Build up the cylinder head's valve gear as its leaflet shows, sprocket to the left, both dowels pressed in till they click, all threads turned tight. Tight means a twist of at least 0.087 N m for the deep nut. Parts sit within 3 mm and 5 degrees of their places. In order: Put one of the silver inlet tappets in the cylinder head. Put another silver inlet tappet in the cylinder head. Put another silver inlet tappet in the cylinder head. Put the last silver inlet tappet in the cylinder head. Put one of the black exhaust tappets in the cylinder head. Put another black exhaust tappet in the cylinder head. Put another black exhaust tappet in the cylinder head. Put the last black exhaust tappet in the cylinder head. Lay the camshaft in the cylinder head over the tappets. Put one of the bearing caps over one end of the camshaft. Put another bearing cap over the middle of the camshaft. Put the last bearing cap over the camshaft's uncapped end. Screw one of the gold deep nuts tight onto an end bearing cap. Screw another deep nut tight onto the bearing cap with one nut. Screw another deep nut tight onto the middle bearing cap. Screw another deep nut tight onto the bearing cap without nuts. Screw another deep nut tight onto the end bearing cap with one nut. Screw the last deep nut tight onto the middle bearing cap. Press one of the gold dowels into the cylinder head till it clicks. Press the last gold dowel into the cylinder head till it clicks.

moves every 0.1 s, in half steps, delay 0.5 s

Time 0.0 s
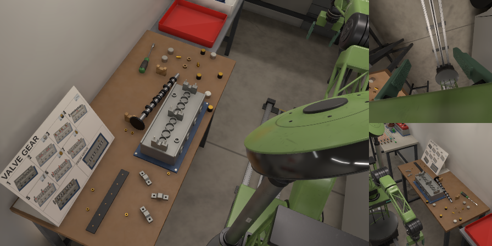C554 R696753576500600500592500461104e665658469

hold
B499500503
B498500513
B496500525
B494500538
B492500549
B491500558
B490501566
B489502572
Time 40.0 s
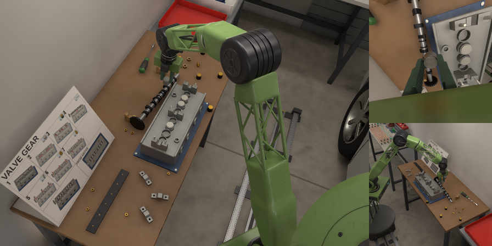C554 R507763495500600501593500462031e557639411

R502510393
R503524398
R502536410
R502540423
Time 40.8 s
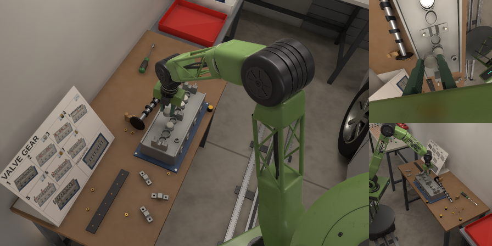C554 R508763450500600501593500462031e563624382

hold
hold
hold
hold
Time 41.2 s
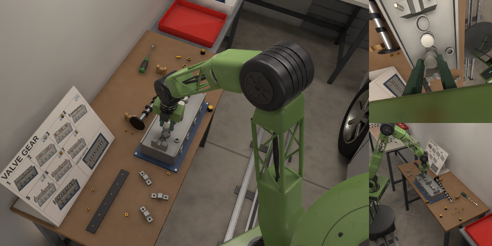C554 R508770441500600500593500462031e561624380

hold
R499508502
R499518502
R497522500
R498520499
R500518500
R500518500
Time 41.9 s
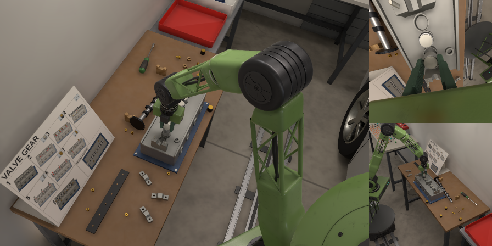C554 R509771441500600500593500462031e561624381

R500516500
R500514500
R500508500
hold
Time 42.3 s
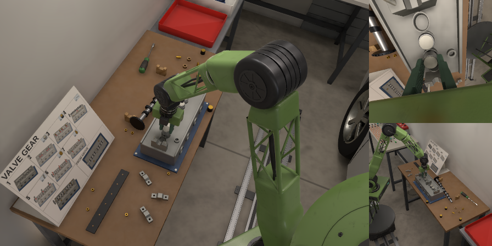C554 R508775441500600500593500462031e558626384

hold
R500498500500500500510
R500498500500500500509
R500498500
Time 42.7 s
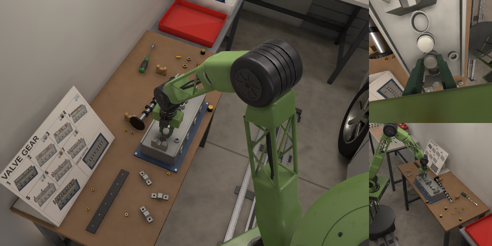C554 R508779441500600500593500462031e557627385

hold
hold
hold
hold
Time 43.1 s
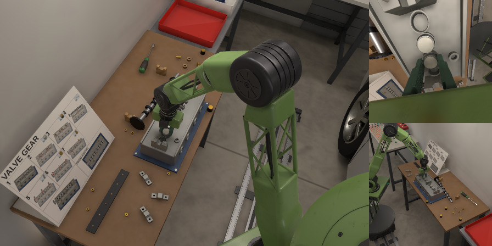C554 R508778441500600500593500462039e557627385

R500496500
R500492500
R500486500
R500480500500500500503
R502472501
R506468505500496500500
R518466516501488498500
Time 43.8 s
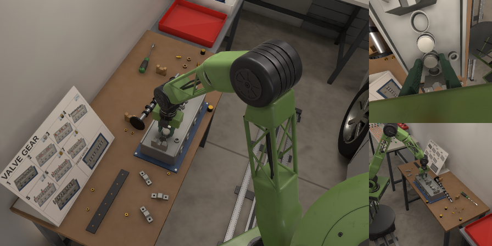C554 R508778441500600500593500462040e557626385

R529466528503480500500
R542464540503470500500
R555460550503460500500
R565470563506452499500
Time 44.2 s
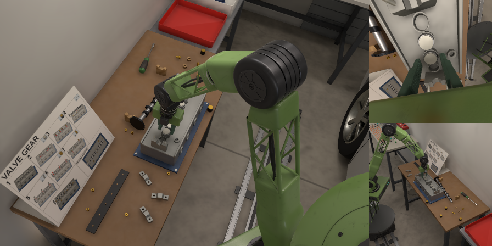C554 R509773442500600500593500463043e560624382

R573486569506446499500
R575498573506444499500
R577504573507444501500
R574516571507444501500
